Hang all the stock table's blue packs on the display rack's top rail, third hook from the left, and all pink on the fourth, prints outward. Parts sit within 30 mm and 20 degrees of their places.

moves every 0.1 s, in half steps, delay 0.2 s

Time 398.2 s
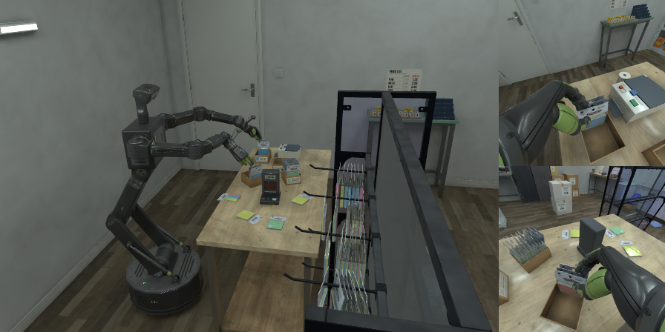C524 R488735793546585526549500413019t515530625i524564625m506564625r490540566l478539560e414688737 L505734902551585486475500403019t515470624i524436625m507436625r490460566l478461559e400684903

R501528490 L500524506
R496518498 L498518504
R492508507 L498514504
R492500507
R494498502
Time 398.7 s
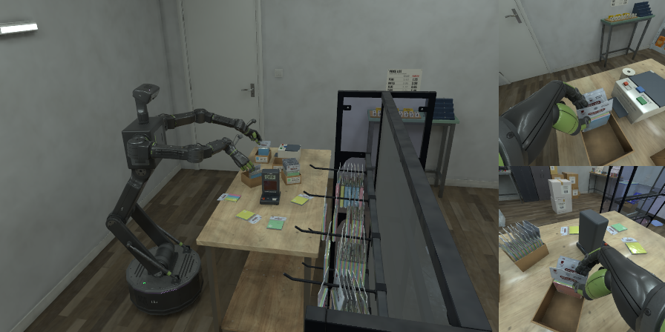C524 R488742792546585526549500413019t515530625i524564625m506564625r490540566l478539560e413692737 L506741905551585486475500403019t515470624i524436625m507436625r490460566l478461559e400687903

hold
hold
hold
Rt500505500i500496500m500496500 L498498496t500497500i500504500m500504500
Rt500506500i500495500m500495500 L495498492t500496500i500505500m500505500e504494496
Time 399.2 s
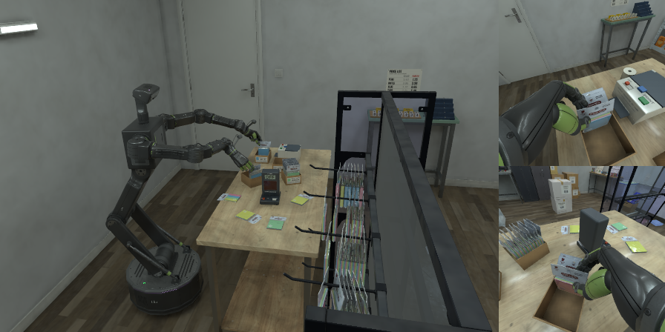C524 R488742793546585526549500413019t515530625i524564625m506564625r490540566l478539560e413692738 L506742905551585486475500403019t515470624i524436625m507436625r490460566l478461559e401687903

Rt500506500i500495500m500495500e500494502 Li500505500m500505500
Rt500506500i499494500m500495500 L495494492t500496500i500506500m500505500
Rt499505500i500494500m500495500 L495494492t500497500i500505500m500505500
Rt499505500i500494500m500495500 L495496492t500497501i500506500m500505500
Rt500505500i500494500m500494500 Lt500496501i500506500m500506500
